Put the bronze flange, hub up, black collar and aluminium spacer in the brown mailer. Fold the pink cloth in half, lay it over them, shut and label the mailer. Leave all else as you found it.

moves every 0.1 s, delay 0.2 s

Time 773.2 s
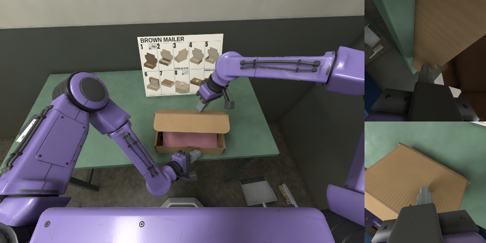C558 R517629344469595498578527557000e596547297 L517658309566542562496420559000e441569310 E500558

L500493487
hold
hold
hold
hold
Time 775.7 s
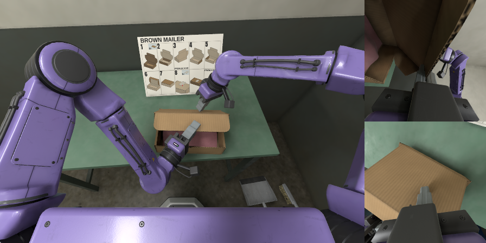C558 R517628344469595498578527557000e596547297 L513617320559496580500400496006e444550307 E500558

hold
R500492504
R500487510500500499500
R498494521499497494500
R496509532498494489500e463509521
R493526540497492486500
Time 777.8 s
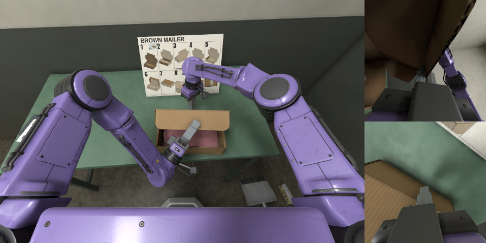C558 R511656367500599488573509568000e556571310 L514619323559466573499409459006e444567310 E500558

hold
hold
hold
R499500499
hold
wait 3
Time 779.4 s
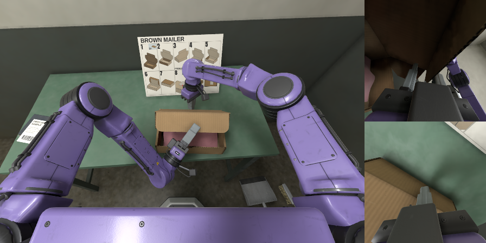C558 R511657366499599488573509568000e558571310 L513627323559466573499409459039e441577310 E500558

L500516500472500501500
L500514498472500501500
L500513497471500501504
L499512495471500501500
L500509493473500501500
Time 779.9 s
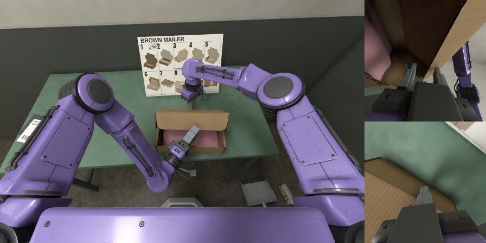C558 R511657366499599488573509568000e558571311 L513634323559493580499400492046e444569311 E500558

L500506493480500501500
L500503495
hold
hold
hold
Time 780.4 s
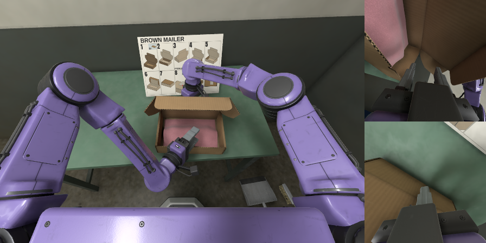C558 R511657366499599488573509568000e558571310 L513637321559519578500403523050e438563310 E500558

hold
R500497505 L483498501498500499500
R500495510 L465497503496499498500
R500493515 L444496506494498497500
R501491518501498500500 L432496508493497497500
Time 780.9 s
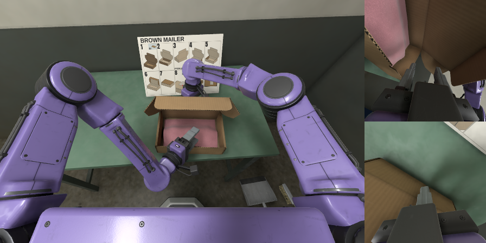C558 R511657366499599488573509568000e558571310 L513637320559520578501403525050e437562310 E500558

R510487521503490502500 L425497508492496496500
R521482523506479503500 L423499509490496496500e447466477
R532479523508471504500 L423501509489495495500
R538477522510466505500 L423503511487494494500
R540478518510465504500e545484498 L423506512484492493500
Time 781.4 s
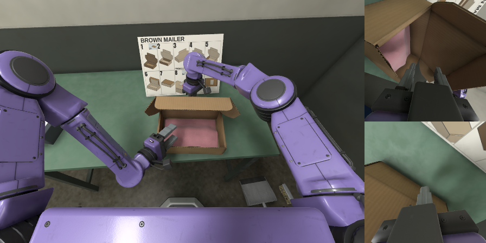C558 R513653372499599490567508574000e556572310 L489636323558525578496406533050e419553305 E500558

R541479514511464504500 L423508514481490492480
R541480509511464503500 L430510516477487490500
R542481506512464502500 L441510517474484489500
R543482501512464501500 L459509516472481488500
R543484498512464499500 L475506514471479488500
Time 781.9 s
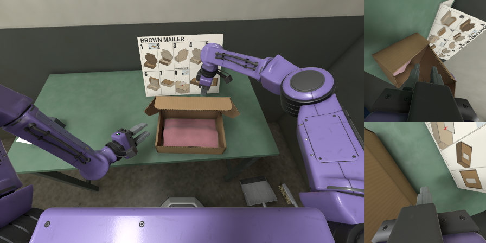C558 R528645379495600502528500596000e572566309 L461638328553536577483416551030e404540294 E500558

R542485493512464499500e554493480 L491502512471477488500
R541487489512464498500 L502499509472476488500
R541488485512464497500 L511495507474475488500
R540489482513465496500 L516493504475475489500e531471491
R539491479513465495500 L518491503478477490500e533472491
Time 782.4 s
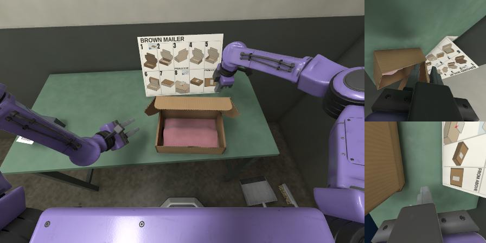C558 R543639378492599515481484597000e592562303 L450641333541556572456443569030e406529288 E500558

R536492476513466494530 L517490501480479492500e533474490
R534494472513466493500 L515490500484481494500e529478489
R532495470513466493500 L512491499487484495500e525481489
R529496467514466492500 L508493499492489497500e517488492
R526497465514466491500 L504496499495494498500e510493495
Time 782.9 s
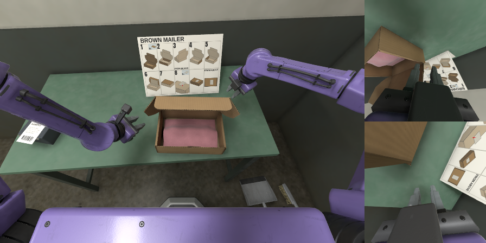C558 R558636371489596527440472575030e611561290 L456638334529571564430470565030e417519285 E500558

R522499463514467490500 Le504497498
R519500462514467489500
R515501461515467488500
R511502461515468487500
R506502461515468487500
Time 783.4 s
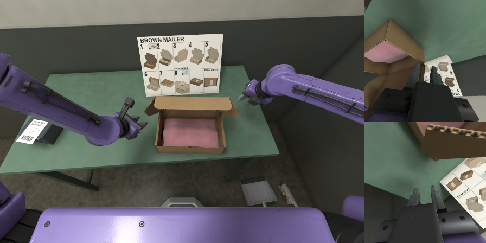C558 R568635358485591538411471535030e625565271 L458636334525575561423477559030e421516283 E500558

R501503462515469486500
R496503463515469485500 L500500500
R491503465516470485500
R485503469516471484500
R479503473516472484500
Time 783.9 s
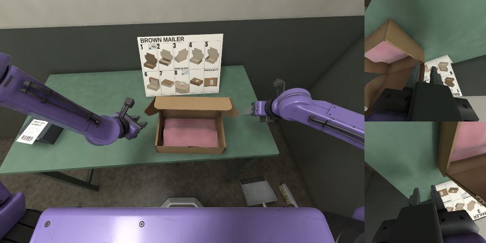C558 R570635343482585549402485491030e632570253 L458636334525575561423477559030e421516283 E500558

R476502478515474484500
R474501484513477486500
R475499490511481487500
R477499494509484490500
R483499497506489493500
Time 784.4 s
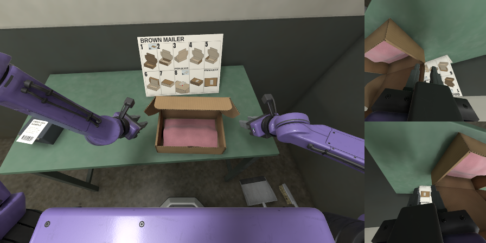C558 R563636333480578559411511456030e633573244 L458636334525575561423477559030e422516283 E500558

R490500499504494496500
hold
R499500499
hold
hold
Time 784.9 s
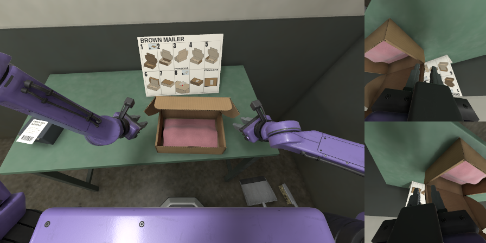C558 R557636332479575563420523445030e633573248 L458636334525575561423477559030e422516283 E500558

R494496509 L505498506501500500500
R488493518 L510496512
R482489526 L515494517
R480489529 L517493519501501500500
R482491523 L518493519
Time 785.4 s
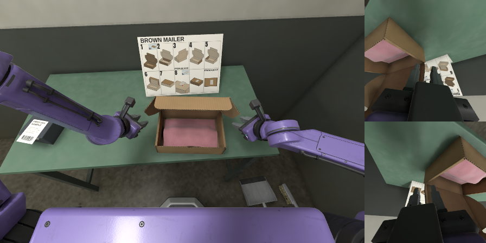C558 R556635333478575563420523445030e633572251 L459635336525575562423477559030e423516283 E500558

R487493516e493496523 L517492518
R492495508 L514493515
L510494511
R499499501 L507496507
hold
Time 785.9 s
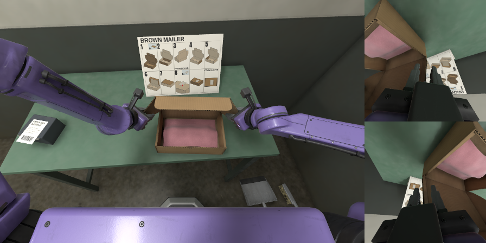C558 R550632341479575563420523445030e630569262 L465633342525574562423477560030e428515284 E500558

hold
R500500500500500500477 L500500501500500500477
hold
L500500500
hold
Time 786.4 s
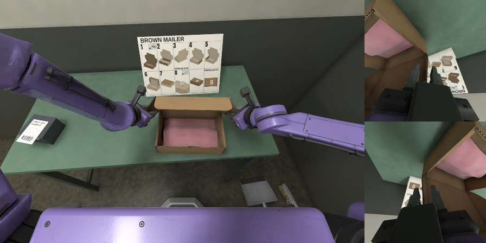C558 R550632342479575563420523445018e629569263 L467632344525574562423476560028e429515284 E500558

hold
R499500500500500500497
hold
hold
hold
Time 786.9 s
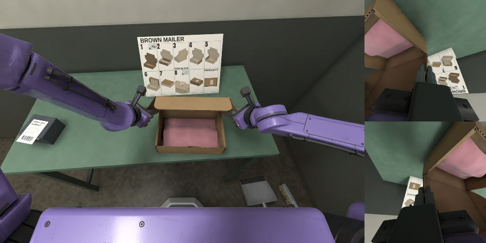C558 R550632342478575563419523445006e629569262 L467632344526574562424476560007e429515284 E500558

R497500499499507502500 L502499500498492498500
R494500499497514505500 L504499499497485495500
R492499498496520508500 L507499499496478492500
R490499498496523509500 L508499498496475491500
R489500498497524509500 L509499498496474491500e532496496
R489500498498525509500 L509499498497474491500e533497495
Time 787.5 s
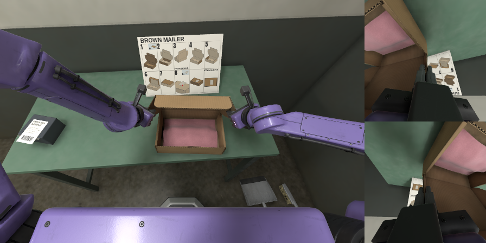C558 R549632342483575563412517456006e628569265 L468632344521575563415482549007e433514283 E500558

R488500498499525509500 L510500498498474491500e533498495
R488501498500525509500 L510500498499474491500e532500496
R488501498501525509500 L510500498500474491500
R488502498502524508500 L510501498502475492500e521504501
R490505495506519507500 L508504495506480493500e511510510
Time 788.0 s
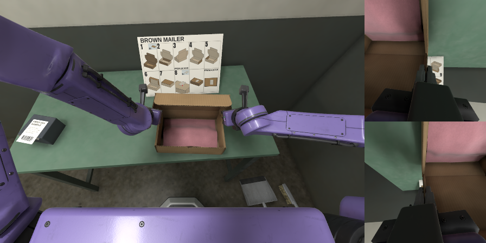C558 R545632341496576565401505488006e623568275 L472632343508576565402495518007e444513282 E500558

R492509492512514505500 L505508492512486494500e509516517
R495514488518507503500 L501513489518493497500e511525525
R497518486522501501500 L499517486522498499500e518534530
R500521485524497498500 L499520485524502501500e525544533
R501521486524496497500 L499520486524504502500e530549531
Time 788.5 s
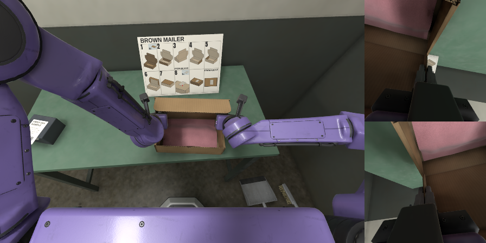C558 R542634339505567574400498509006e618570283 L475635341499566575400503497007e450517286 E500558

R501517489517496498500 L499515489517503502500e525539521
L500509493510502501500e515524512
Le505510504
L500501498
hold
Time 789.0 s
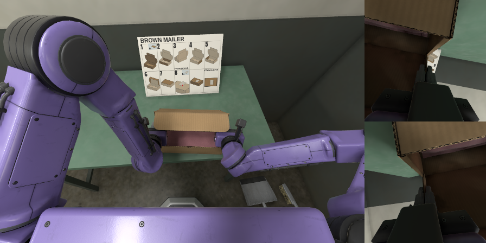C558 R542640335503545589400499504006e617580283 L474640337502545589400502501007e460533296 E500558

hold
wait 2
Le479504510
Le459511518
Le441519524
Le433525524
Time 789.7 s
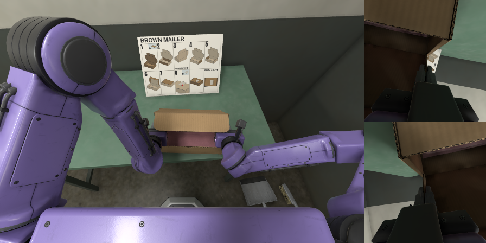C558 R542640335503544590400499504006e617580284 L474640337502545589400501502007e459533296 E500558

Le431530520
Le430535516
L501500501e432540511
Le433544506
Le436547501
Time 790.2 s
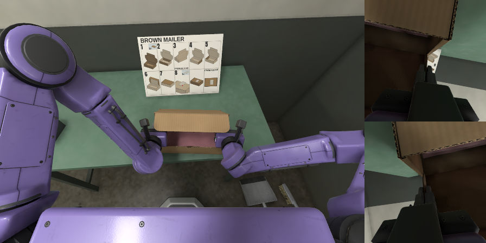C558 R542640335503544590400499504006e617580283 L474640336502545589400501501007e437542305 E500558

Le438552495
Le442554490
L500500501499500500517e451550487
Le467535489
L499501500
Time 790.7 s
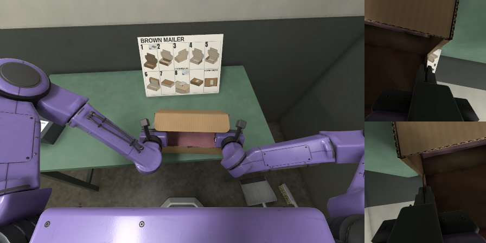C558 R543640335503545589400499504006e617580284 L475641336501545589400501501007e414560306 E500558

L499501499
L499503494
L500508482500501500500
L499513469
L499518459500502501500
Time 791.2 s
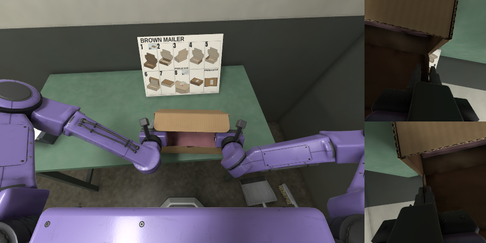C558 R542640335503544589400499504006e617580284 L474641336501546589400501501024e405569303 E500558

L502516458501504503500
L513508467504510509500
L524498479507516515500
L533491488509520520500
L536488493511522523500
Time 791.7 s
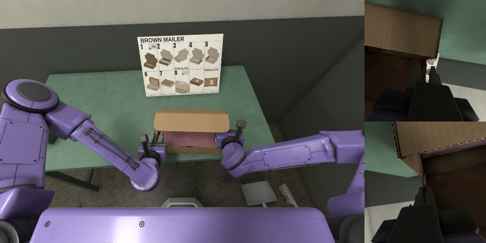C558 R542640335503544590400499504006e617580284 L475646323504545589400498505024e413571306 E500558

L536487495512522524500
L535488496514522525500
L534489496515521525500
L533490497516520524500
L531491497516520524500
